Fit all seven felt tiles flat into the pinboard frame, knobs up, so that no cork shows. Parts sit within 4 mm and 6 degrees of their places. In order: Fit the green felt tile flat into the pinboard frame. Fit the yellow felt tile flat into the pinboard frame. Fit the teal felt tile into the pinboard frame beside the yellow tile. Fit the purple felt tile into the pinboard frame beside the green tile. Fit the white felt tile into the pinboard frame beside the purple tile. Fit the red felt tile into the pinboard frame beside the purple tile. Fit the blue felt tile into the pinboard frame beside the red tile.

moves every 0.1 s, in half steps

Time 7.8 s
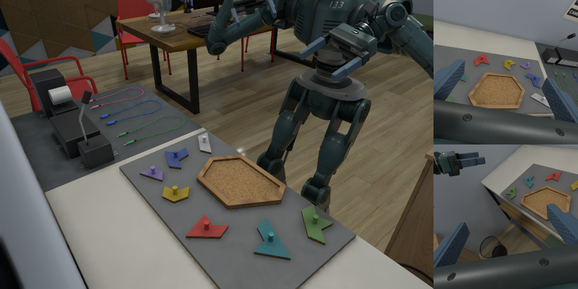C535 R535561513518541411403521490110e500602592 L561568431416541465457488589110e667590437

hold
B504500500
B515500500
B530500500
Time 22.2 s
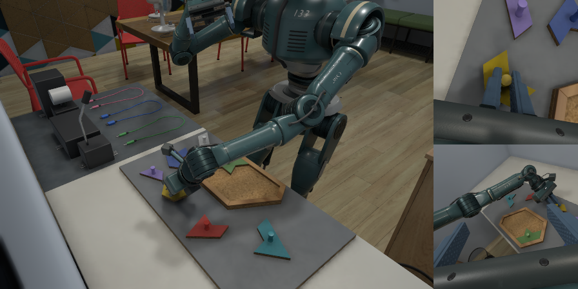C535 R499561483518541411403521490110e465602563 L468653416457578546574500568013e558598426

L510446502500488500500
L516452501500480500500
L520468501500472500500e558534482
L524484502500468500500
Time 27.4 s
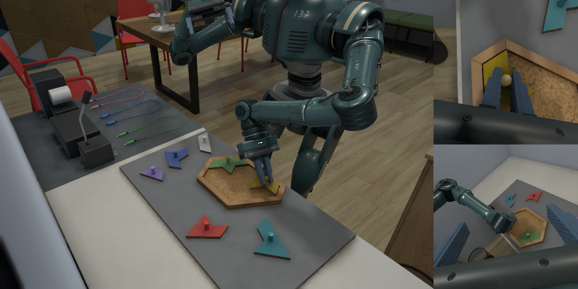C535 R499561483518541411403521490110e465602563 L536651418524578442407501463013e579583406

L504508501
L504504501
hold
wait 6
L502502500500500500513
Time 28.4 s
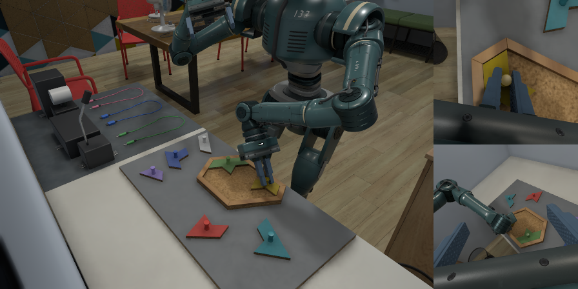C535 R499561483518541411403521490110e465602563 L537652418524578442407500463013e579584406

hold
hold
hold
L500494502
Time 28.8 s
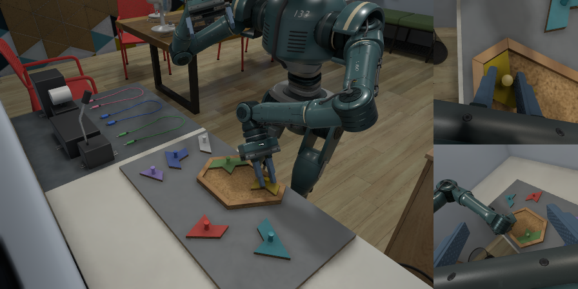C535 R499561483518541411403521490110e465602563 L537652418524578442407500463026e580584406

L499486504
L497472504
L495458503e494476497
L491456492500502500510e497464493
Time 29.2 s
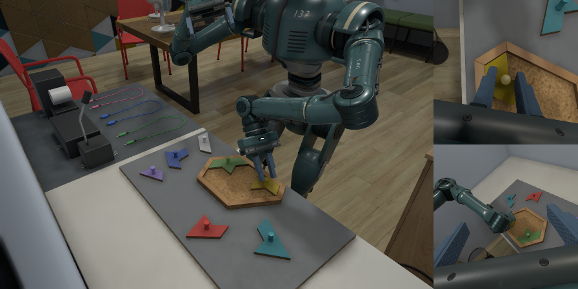C535 R499561483518541411403521490110e465602563 L537648419524578442407500463026e579581405

L491466470500504500500e508468491
L490480439500504500500e525472486
L488494417500506500500
L488502403500506500500
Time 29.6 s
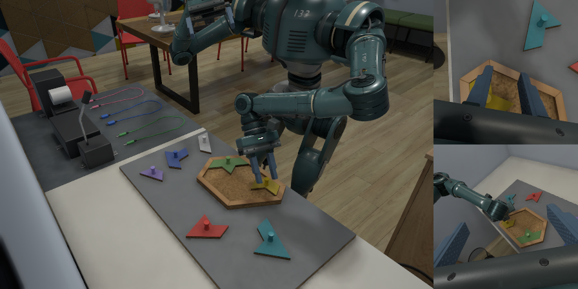C535 R499561483518541411403521490110e465602563 L534642410522578441406500465036e583575403

L489504401500506500500
L486504402500506502500
L487504409500508502500
L491502423
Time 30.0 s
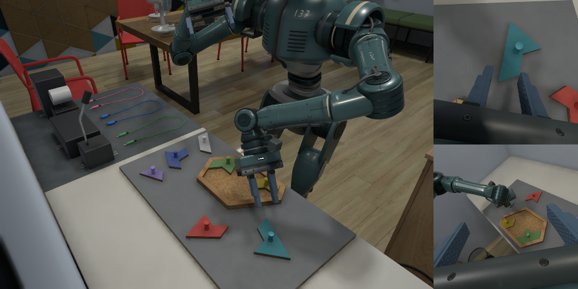C535 R499561483518541411403521490110e465602563 L532643388519578440405500470036e589573401

L493500448500504502500
L495500473
hold
L500500500
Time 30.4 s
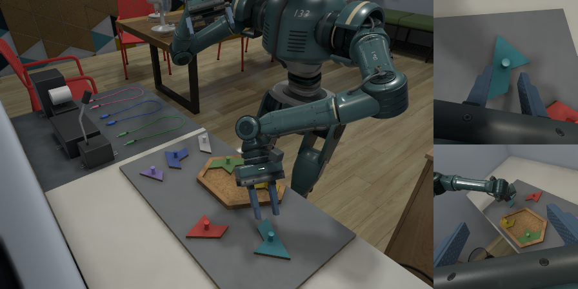C535 R499561483518541411403521490110e465602563 L530643379517578440404499472036e590572400

hold
hold
L504516489
L506532477500500498500
L510544467
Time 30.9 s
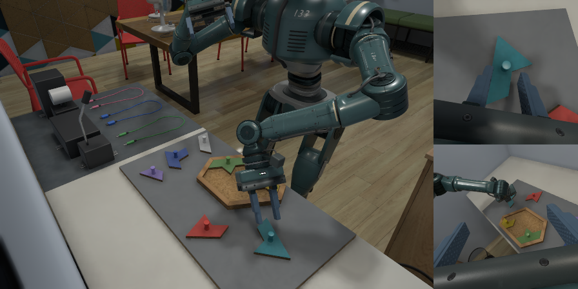C535 R499561483518541411403521490110e465602563 L531646376517578440404500472036e591574401

L508546465
L509538473e498510502
L505522485
L501508494
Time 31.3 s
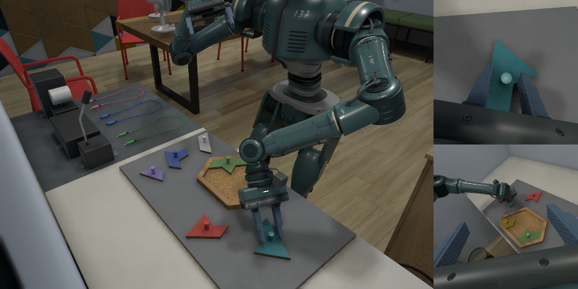C535 R499561483518541411403521490110e465602563 L533654370517578440404500472036e590577401

hold
hold
L500500500500500500464
hold
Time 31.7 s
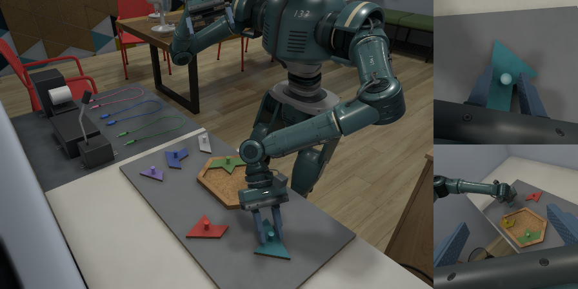C535 R499561483518541411403521490110e465602563 L533654370517578440404500472030e590577401

hold
hold
hold
hold
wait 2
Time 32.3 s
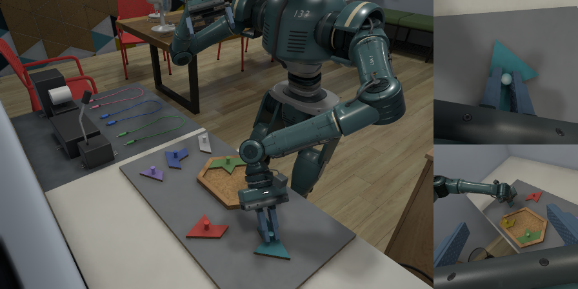C535 R499561483518541411403521490110e465602563 L533654370517578440404500472013e590577401

L500490500500502500500
L500476502500504500500
L499456506500508500500
L496444510500514500500
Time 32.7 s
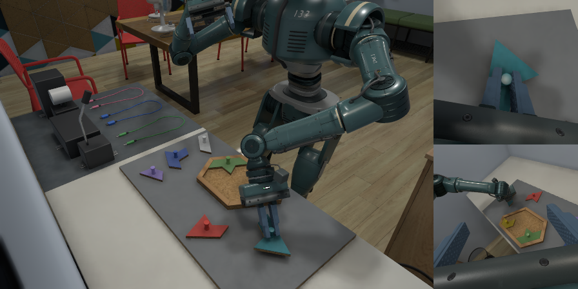C535 R499561483518541411403521490110e465602563 L533649371515578439403500476013e592574400

L496450513500520500500
L493466519500526500500
L490482523500532500500
L489496527500534500500
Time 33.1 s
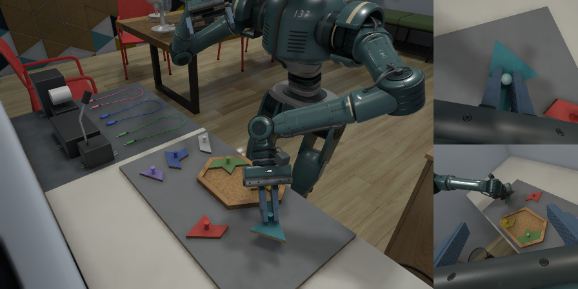C535 R499561483518541411403521490110e465602563 L531641375504578437400500494013e598570399

L491500527500536500500
L491500527500538500500e525488498
L489500529500538500500
L489502529500536500500
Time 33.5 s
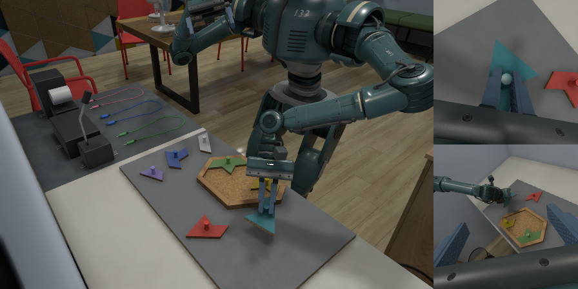C535 R499561483518541411403521490110e465602563 L529641381486578439403500522013e604568399

L491502529500536500500
L491500529500536500500
L491500529500536500500
L491500531502538500500
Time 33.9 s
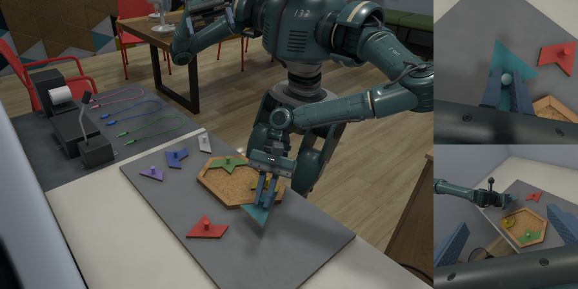C535 R499561483518541411403521490110e465602563 L527641387470578444412501548013e609568399

L491500531502538500500
L491500531500536500500
L493500531500536500500e522492502
L493500531500536500500e522492502
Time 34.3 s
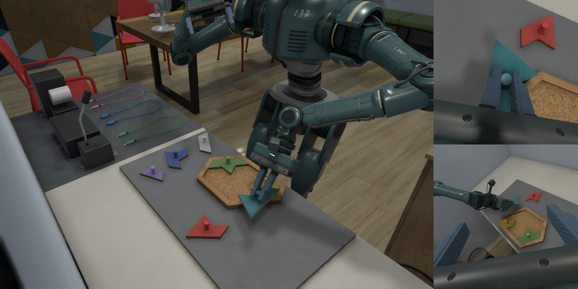C535 R499561483518541411403521490110e465602563 L525641394456578455429500570013e615567399

L492500533500538500500e522492502
L493500531500538500500e516492503
L493500531500536502500
L492500533500536502500
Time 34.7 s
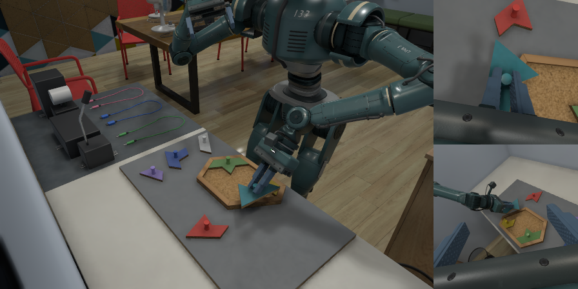C535 R499561483518541411403521490110e465602563 L524641401445577469451501587013e619565399

L494500534500536500500
L495500532502536500500e516498503
L495500532502536500500e512500502
L495500528500534500500e510500502
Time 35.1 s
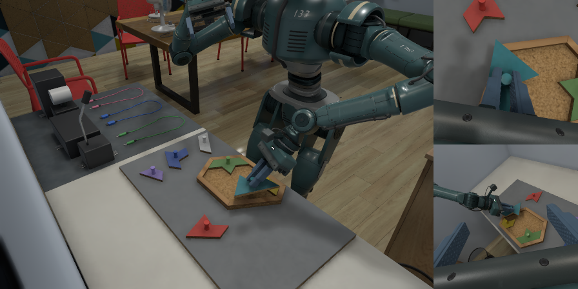C535 R499561483518541411403521490110e465602563 L523641407439577483473500596013e622565400

L496500522500524500500e504500501
L498500514500514500500e502502500
L499502506500508500500e502502500
Le502502500
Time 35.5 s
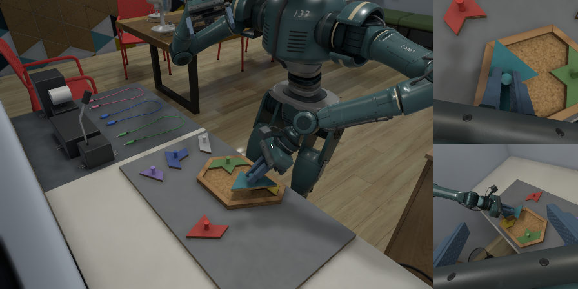C535 R499561483518541411403521490110e465602563 L522641411437577493489500599013e622565400

L500500500
hold
L500502500
L500514500498498498500
L500528500
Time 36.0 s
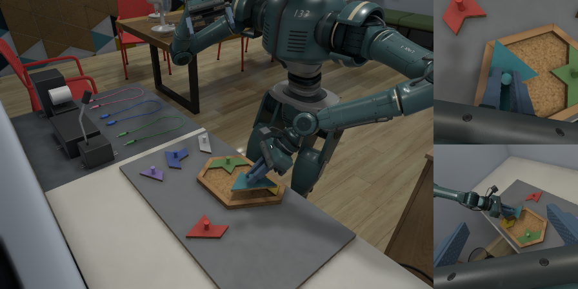C535 R499561483518541411403521490110e465602563 L522643411437578493489501599013e622566400

L500534500
L500534500
L500530500
L502524498
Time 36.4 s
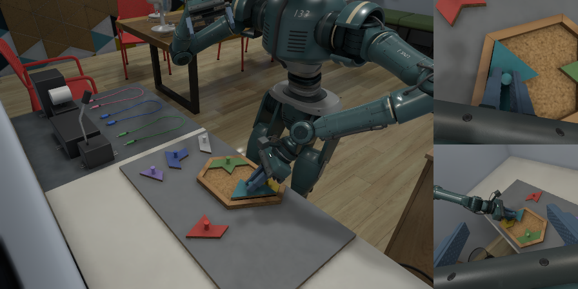C535 R499561483518541411403521490110e465602563 L522649411438578492489501599013e620570400

L502514498
L502508498
hold
hold
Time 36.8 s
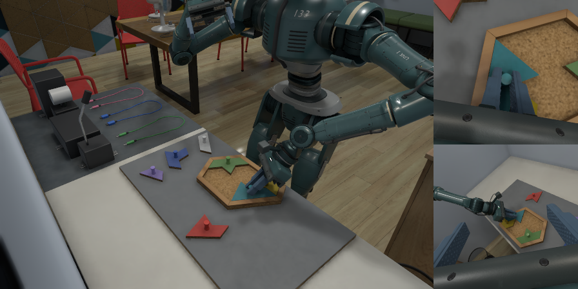C535 R499561483518541411403521490110e465602563 L522652411438578492489501599013e620571400

L500502500500500498513
hold
hold
hold
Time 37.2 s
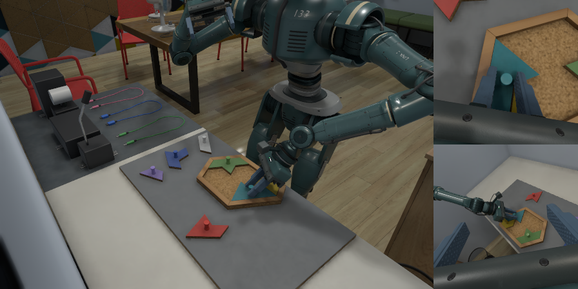C535 R499561483518541411403521490110e465602563 L522652411438578493489501599026e619571400

L500496500
L502488500
L506478501
L506462503
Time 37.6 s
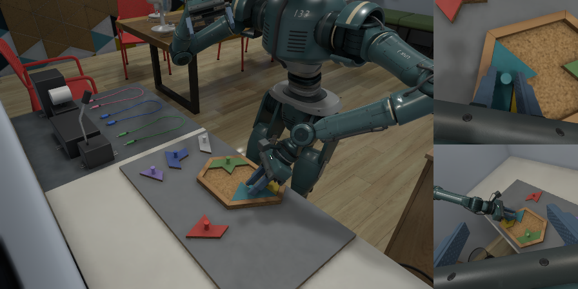C535 R499561483518541411403521490110e465602563 L523650411438578492489501599026e621570400

L499452506500500500509e512474500
L471460515500502502500e481480495
L441476526500504502500e443492490
L415492532500504502500e410504491
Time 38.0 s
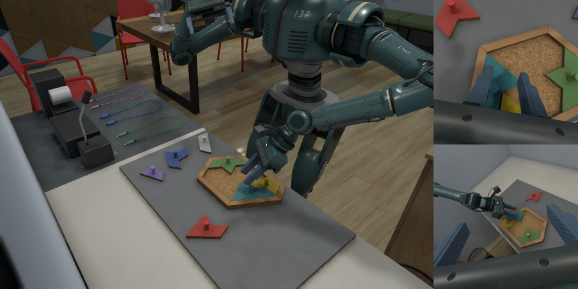C535 R499561483518541411403521490110e465602563 L517642414437578493490501600035e616566399

L403500536500504502500e397508495
L398502539500504502500e394512502
L396502539499504504500e395512510
L398502539499504504500
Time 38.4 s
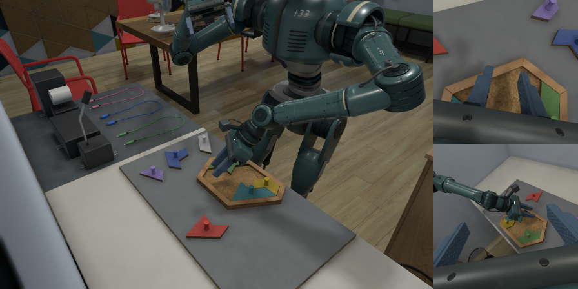C535 R499561483518541411403521490110e465602563 L495642423436577495493501600035e593568400

L398502539502504502500
L398502539502504502500
L398502539499504504500e406510539
L403502536499504504500e411506544
